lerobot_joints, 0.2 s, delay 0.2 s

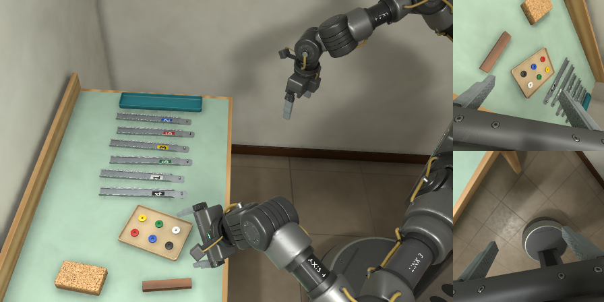R joints 130 -18 -128 74 -48 50 -172, 521 83 173, 0 0 -100, 0 -100 0, 110. L joints 20 91 -5 108 -70 -11 -7, 492 611 146, 62 10 -78, 74 -42 53, 110. Torso joints 629. Camera 159 1002 1050, 36 -55 -75, -80 -59 5
{"right_j1.pos": 130.2, "right_j2.pos": -18.4, "right_j3.pos": -127.5, "right_j4.pos": 73.7, "right_j5.pos": -48.3, "right_j6.pos": 49.8, "right_j7.pos": -171.8, "right_grip.pos": 100, "left_j1.pos": 20.4, "left_j2.pos": 91.2, "left_j3.pos": -4.5, "left_j4.pos": 108.3, "left_j5.pos": -69.9, "left_j6.pos": -11.5, "left_j7.pos": -7.2, "left_grip.pos": 100, "t1.pos": 629.3}

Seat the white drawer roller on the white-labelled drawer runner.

{"right_j1.pos": 130.2, "right_j2.pos": -18.4, "right_j3.pos": -127.6, "right_j4.pos": 73.7, "right_j5.pos": -48.3, "right_j6.pos": 49.8, "right_j7.pos": -171.8, "right_grip.pos": 100, "left_j1.pos": 27.0, "left_j2.pos": 81.4, "left_j3.pos": -9.0, "left_j4.pos": 110.2, "left_j5.pos": -69.3, "left_j6.pos": -23.5, "left_j7.pos": -30.6, "left_grip.pos": 100, "t1.pos": 629.6}
